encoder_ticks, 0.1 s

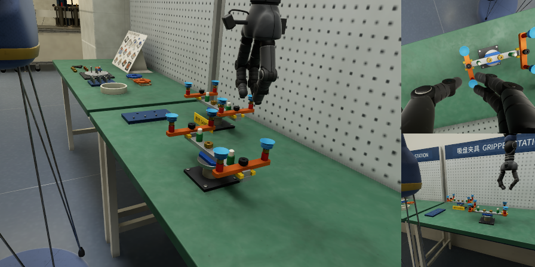R joints 125 77 -127 120 -84 4 57, 571 -544 292, 1 -1 -100, 28 96 0, 25, tips 0 -25 177, 15 23 178, -15 23 178. Torso joints 839. Base. Camera 152 -1046 446, 46 80 -38, 88 -48 6
3471,2920,603,3411,1094,2098,2697,25,0,-25,177,15,23,178,-15,23,178,839,0,0,2048

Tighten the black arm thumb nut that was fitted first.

done
